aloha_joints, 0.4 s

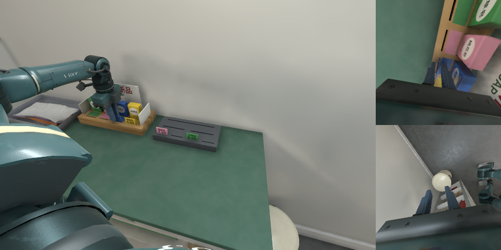R joints 84 57 -71 115 -99 102 147, 445 -263 184, 20 -8 -98, -98 3 -20, 32. L joints 85 86 -94 74 -88 81 99, 376 619 63, 0 1 -100, 93 36 0, 16. Torso joints 348. Base. Head 36 40. Camera 98 50 486, 62 45 -64, 59 -81 0
[1.476, 1.506, -1.641, 1.300, -1.538, 1.407, 1.727, 0.14, 1.471, 1.004, -1.233, 2.011, -1.727, 1.781, 2.561, 0.29, 0.348, 0.000, 0.000, 0.000, 0.626, 0.700]

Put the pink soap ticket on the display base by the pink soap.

[1.505, 1.515, -1.607, 1.310, -1.553, 1.468, 1.730, 0.17, 1.471, 1.003, -1.233, 2.011, -1.727, 1.781, 2.561, 0.29, 0.348, 0.000, 0.000, 0.000, 0.624, 0.700]
